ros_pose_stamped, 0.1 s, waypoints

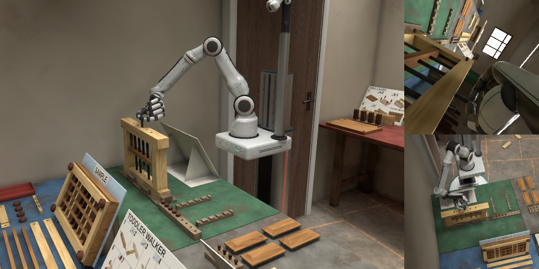R 627 -118 1131, 93 31 -20, -32 95 -3, 0, tips 25 52 155, 26 78 156, 9 64 91, -14 60 81, -31 59 73. Base. Camera 1351 1583 1595, -52 -81 -29, -84 54 0
pose: {position: {x: 0.6267, y: -0.1177, z: 1.1305}, orientation: {x: -0.134, y: 0.762, z: 0.091, w: 0.626}}
gripper: {position: 0.0000}
thumb: {thumb_x: 0.0248, thumb_y: 0.0519, thumb_z: 0.1551}
index: {index_x: 0.0264, index_y: 0.0777, index_z: 0.1565}
middle: {middle_x: 0.0094, middle_y: 0.0639, middle_z: 0.0906}
ring: {ring_x: -0.0144, ring_y: 0.0602, ring_z: 0.0807}
little: {little_x: -0.0309, little_y: 0.0587, little_z: 0.0734}
base: {forward: 0.0000, left: 0.0000, turn_left: 0.000}

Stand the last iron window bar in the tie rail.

pose: {position: {x: 0.6267, y: -0.1177, z: 1.1025}, orientation: {x: -0.134, y: 0.765, z: 0.089, w: 0.624}}
thumb: {thumb_x: 0.0245, thumb_y: 0.0559, thumb_z: 0.1533}
index: {index_x: 0.0271, index_y: 0.0733, index_z: 0.1540}
middle: {middle_x: 0.0094, middle_y: 0.0640, middle_z: 0.0895}
ring: {ring_x: -0.0141, ring_y: 0.0609, ring_z: 0.0799}
little: {little_x: -0.0304, little_y: 0.0587, little_z: 0.0730}
base: {forward: 0.0002, left: 0.0002, turn_left: 0.000}
